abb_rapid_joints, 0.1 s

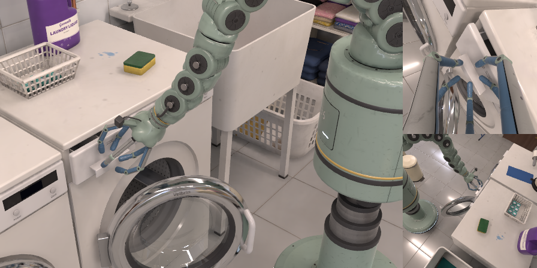R joints 2 24 -11 22 -124 9 -96, 684 -26 779, 61 -27 -74, -51 -86 -11, 50, tips 0 -37 191, 30 -10 190, 18 25 190, -15 21 188, -30 -10 190. Torso joints 174. Camera 574 1117 1618, -9 -82 -56, -100 10 1
MoveAbsJ [1.6,24.3,-10.6,22.3,-123.9,8.8,-95.9], vmax, fine, tool0;
g_MoveTo 50.0;
Set_thumb [0.0,-36.9,190.9];
Set_index [29.6,-9.6,190.0];
Set_middle [18.1,24.9,190.0];
Set_ring [-15.2,21.0,188.0];
Set_little [-30.2,-9.8,189.7];
Set_torso [173.5];

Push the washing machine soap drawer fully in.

MoveAbsJ [3.1,24.7,-10.0,21.6,-124.6,8.5,-98.3], vmax, fine, tool0;
g_MoveTo 72.6;
Set_thumb [0.0,-40.7,191.6];
Set_index [40.6,-13.6,192.0];
Set_middle [26.1,35.9,192.0];
Set_ring [-26.2,36.0,192.0];
Set_little [-38.9,-12.9,191.5];
